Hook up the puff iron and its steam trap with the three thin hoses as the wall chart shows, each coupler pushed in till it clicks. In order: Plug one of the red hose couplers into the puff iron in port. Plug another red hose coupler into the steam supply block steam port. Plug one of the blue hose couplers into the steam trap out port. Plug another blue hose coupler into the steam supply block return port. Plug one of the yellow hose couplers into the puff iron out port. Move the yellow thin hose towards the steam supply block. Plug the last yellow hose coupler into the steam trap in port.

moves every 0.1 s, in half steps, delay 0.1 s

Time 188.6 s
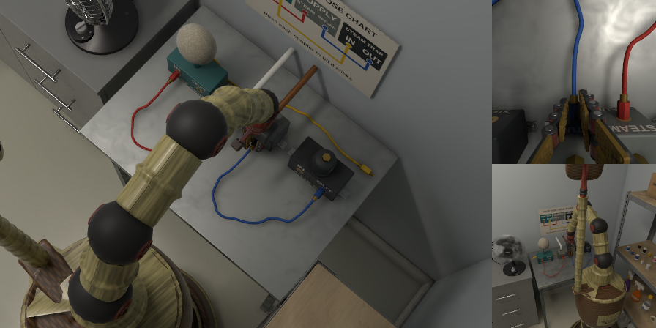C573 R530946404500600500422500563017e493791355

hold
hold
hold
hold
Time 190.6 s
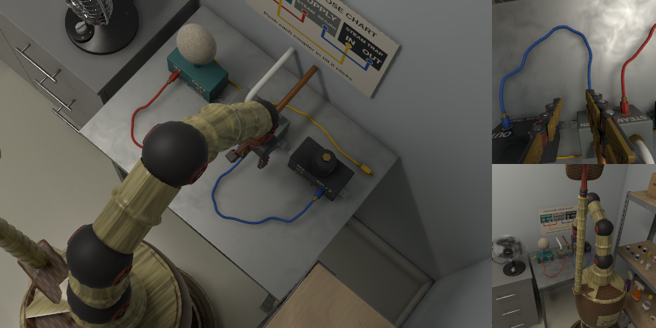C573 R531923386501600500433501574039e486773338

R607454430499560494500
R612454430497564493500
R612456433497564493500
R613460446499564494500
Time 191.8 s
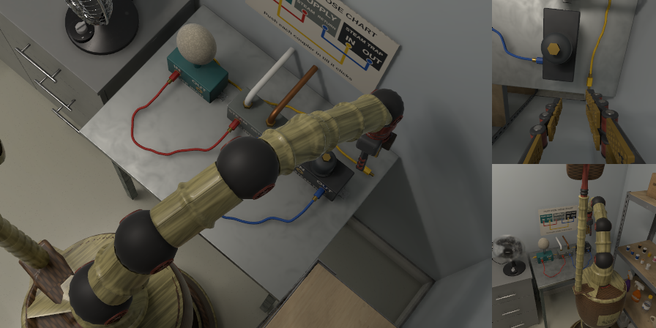C573 R601910387507599491561503579039e518793340

R540580541502532494500
R519596522502520494500
R505596511502510494500
R496582502502504497500
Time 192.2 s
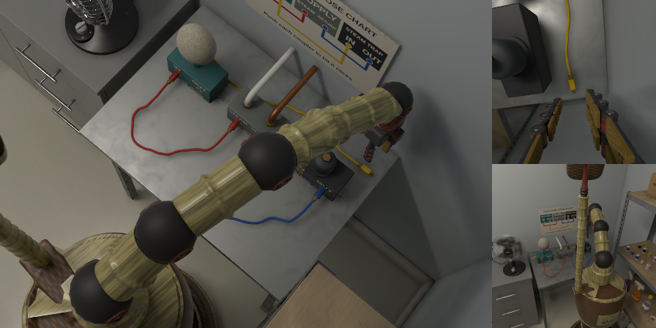C573 R607926393507599490573501568039e525806346

R496566499
R498544499
R498526499
R497508501
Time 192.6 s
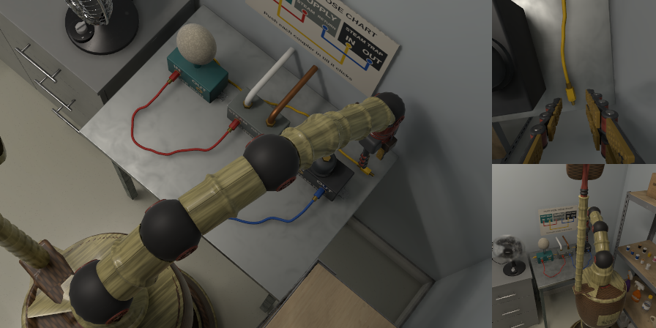C573 R607939393508599491574501567039e527814348

hold
hold
hold
hold
hold
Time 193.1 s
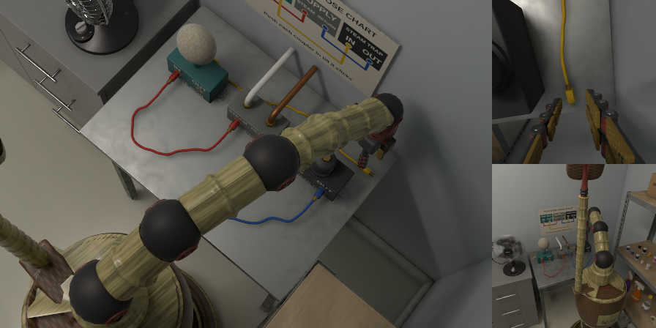C573 R607940393508599491574500567039e528815348

hold
R496496499
hold
hold
hold
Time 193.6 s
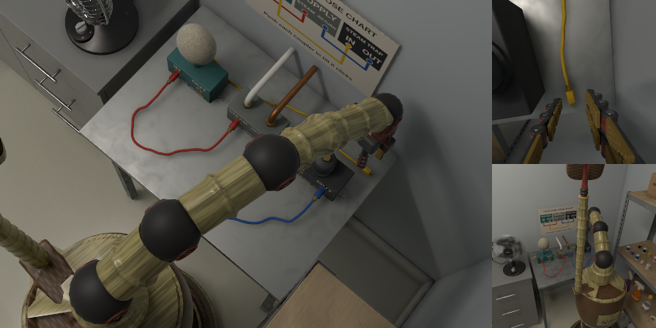C573 R607940393508599491574500567039e527815348

R496506495500494500500
R493516493500488500500
R489532491500480500500
R489542491500476500500
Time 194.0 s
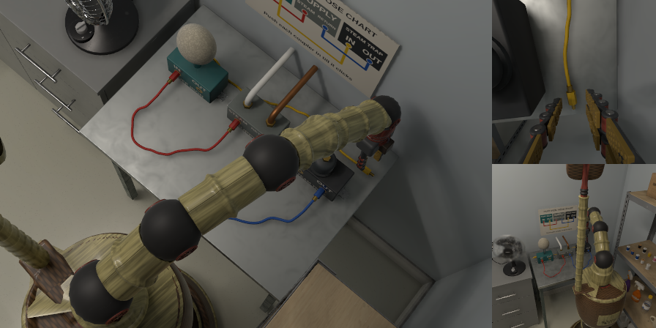C573 R606942393509599491570500572039e527815348

R493544493500482500500
R498534496
R498522499
R497516498
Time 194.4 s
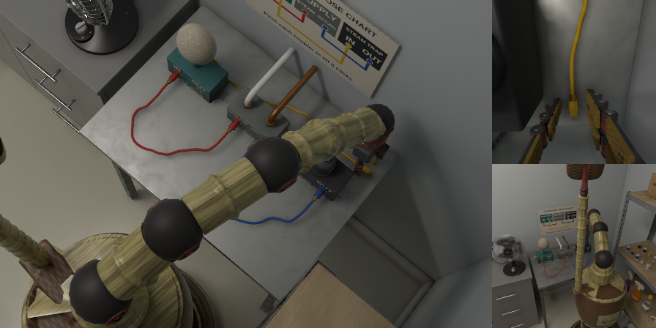C573 R605952392509599492562501578039e529821349

hold
hold
hold
R498498499500500500461
hold
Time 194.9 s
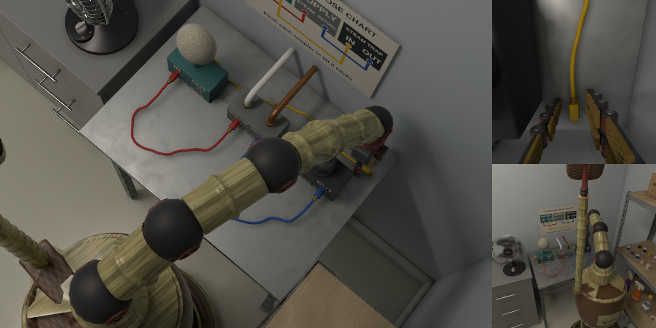C573 R605953391509599492562500578039e529821349

hold
hold
hold
hold
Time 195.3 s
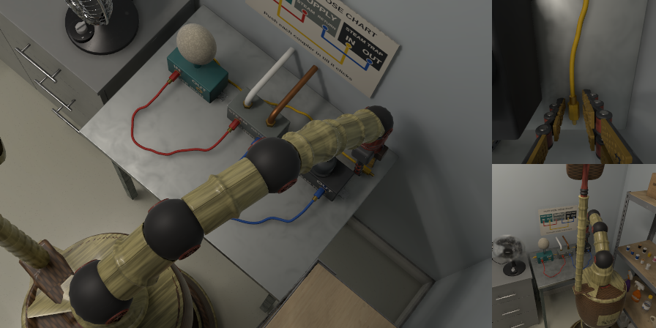C573 R605954392509599492562500578020e529822349

hold
hold
hold
hold
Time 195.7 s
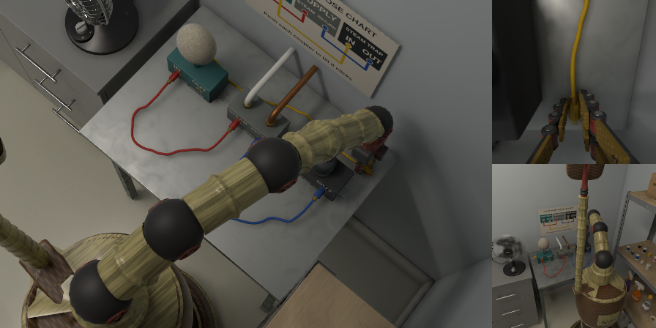C573 R605954392509599492562501578017e529822349

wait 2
R500484500
R501468503
R504442505
R504422505
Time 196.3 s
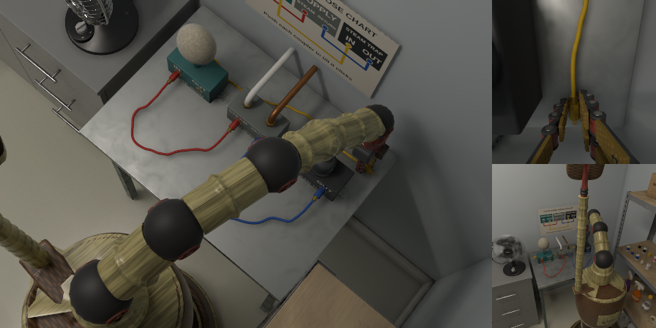C573 R606949392510599492562500578017e528818348

R506392509501500498500
R506372509504500498500
R504356508508500496500
R501350503509500494500
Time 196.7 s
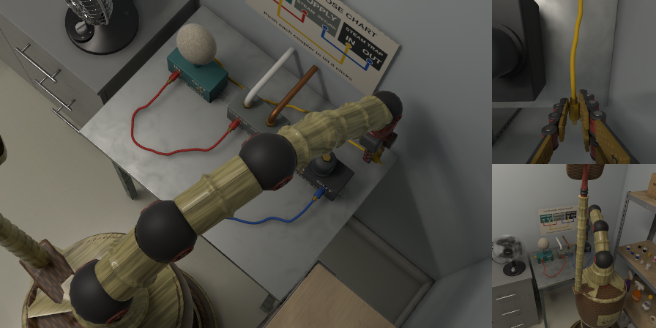C573 R607930394511599494562498579017e524807346

R500348500510502492500
R498348499513502492500
R497350498514500490500
R495348497514500490500
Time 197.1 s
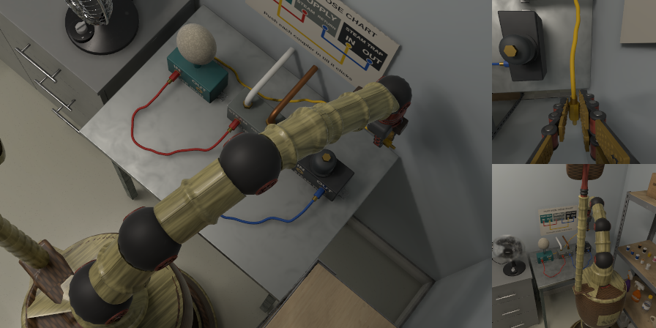C573 R607895394518598503562486577017e512783336

R495348497514502490500
R495348497514502490500
R495350497515502488500
R495348497515500488500
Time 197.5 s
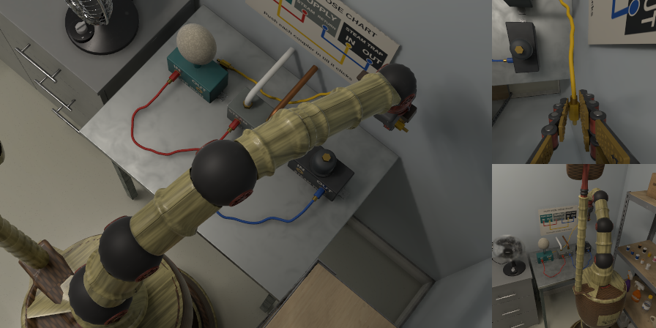C573 R606863394527595513561473575017e500769327

R493348496515500488500
R493350496515500488500
R493352496515500488500
R492352494514498490500
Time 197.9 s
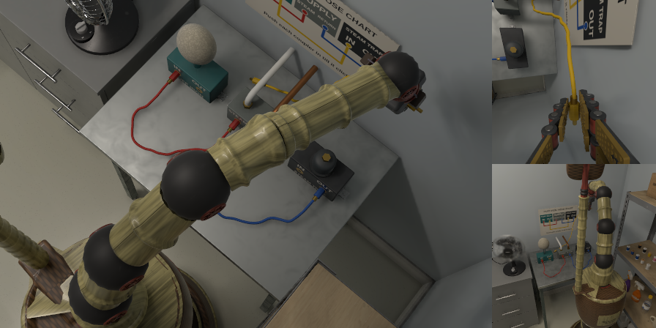C573 R605832393536590524557459571017e490759320

R488354492512494489500
R483360489509490489500
R478368483504484491500
R474376481501480491500
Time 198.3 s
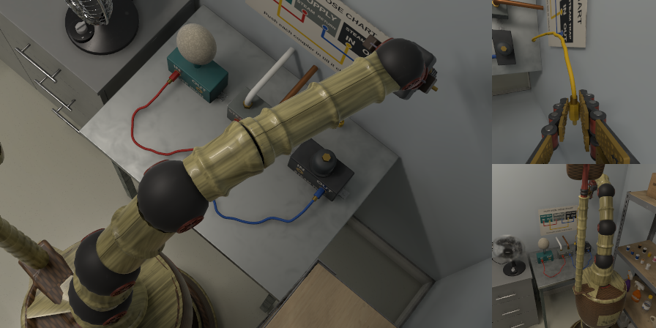C573 R602805392541586531551450570017e485755315

R468388476498474492500
R462402474494468494500
R458414469490464493500
R456424466488460492500
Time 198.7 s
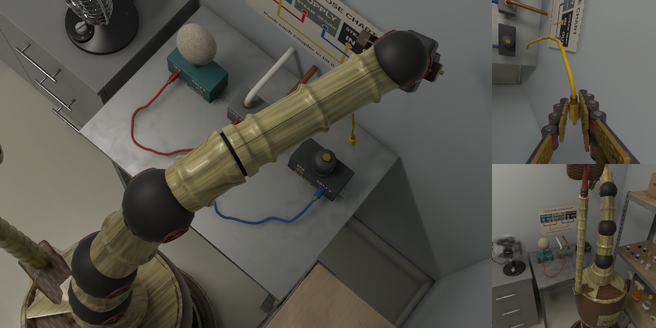C573 R596781387540584538534448579017e480751311

R450438464484454492500
R445450461481448489500
R441462456477444487500
R435474454476442486500
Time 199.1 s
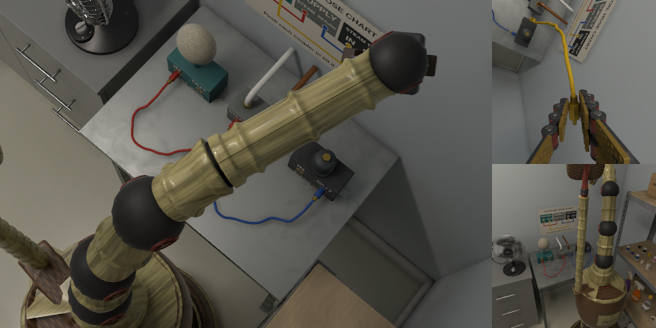C573 R585768380533585540502457590017e476749308

R433490453475438483500
R430500453476434482500
R430512453476432482500
R433518456477432480500
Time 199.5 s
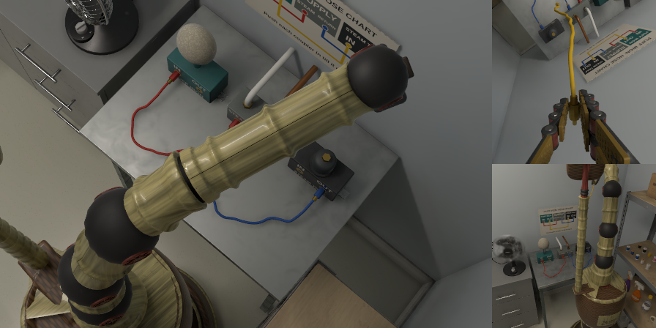C573 R570766369526589538450478584017e463745300

R436522459479432481500
R436524462481432482500
R437528468482432483500
R436530474483432482500
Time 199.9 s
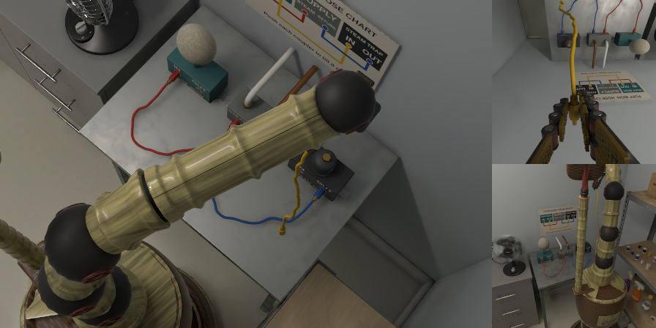C573 R556771361521591537414499551017e451744294

R432534479483430482500
R431536485483430482500
R427540494484434484500
R426544503486436486500
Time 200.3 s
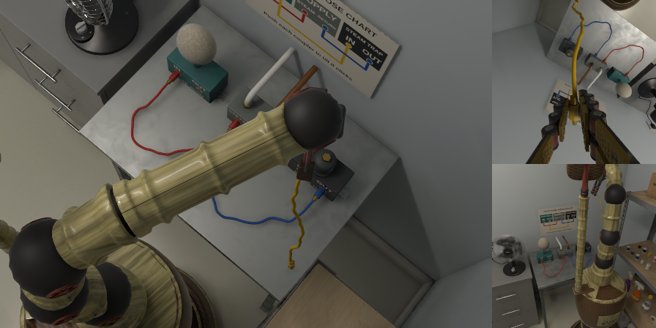C573 R544778358516592535401514508017e443744290

R422548513487440487500
R420552519489444488500
R417554527491450489500
R414560532491456492500
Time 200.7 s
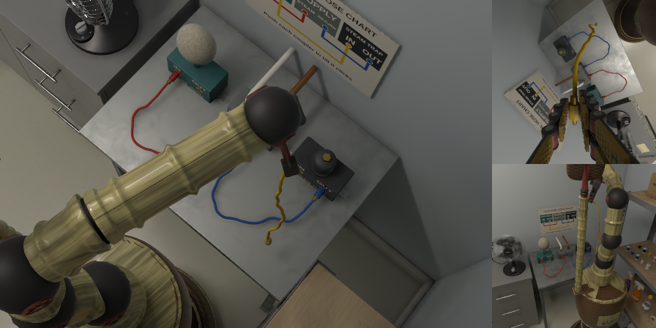C573 R525791362511594532412524459017e432746282

R411564539492462494500
R410568545492466497500
R411574551491472499500
R408578554492478502500
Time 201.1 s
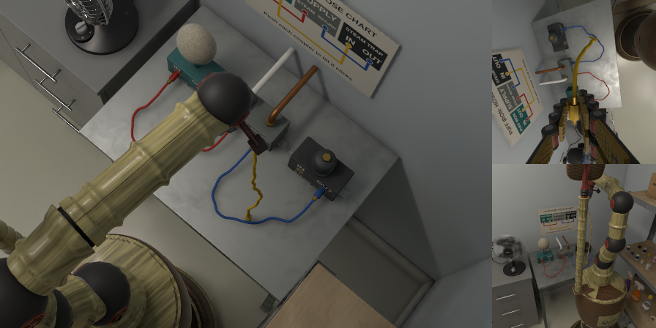C573 R506806372508596527428524435017e432748276

R407582560492484504500
R407586560494488506500
R410592563494496508500
R416596562493502510500
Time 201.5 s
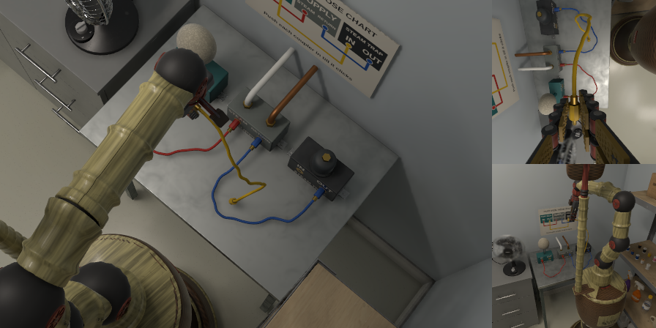C573 R489822383504598521435519426017e437748277

R420600559493506510500
R426604557493510510500
R435610550496514509500
R442614548496518509500
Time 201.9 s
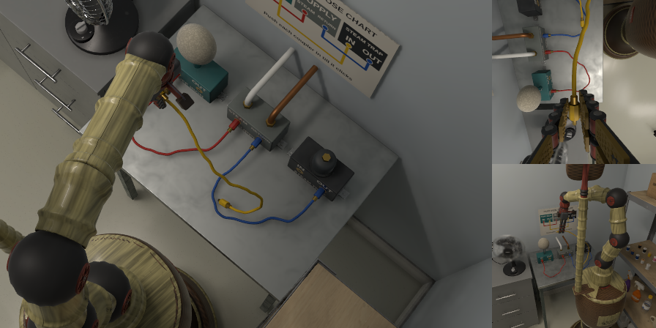C573 R470847399499599514431510428017e446748294

R447616544497522508500
R452618543499526509500
R459624540501528510500
R466628537502532511500
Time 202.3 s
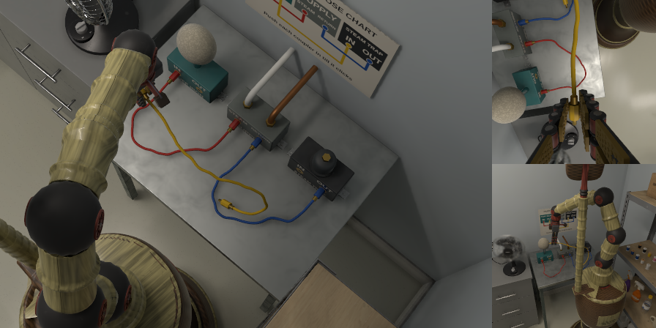C573 R459873409495599512421503439017e448753314

R476632532504540512500
R489634524504546512500
R501638517505552511500
R508642513505558511500
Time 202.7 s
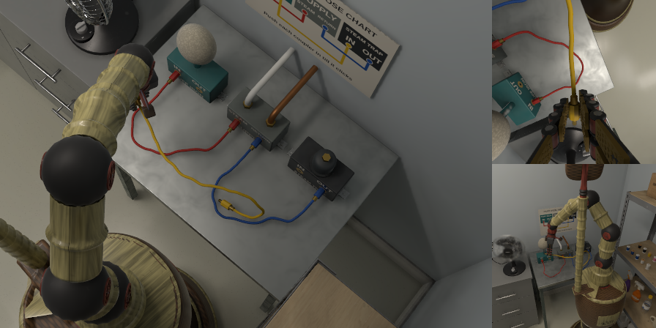C573 R455902416491599514407496464017e451763334

R520640513505564511500
R532634514502568511500
R545612518502570511500
R557588523502568511500
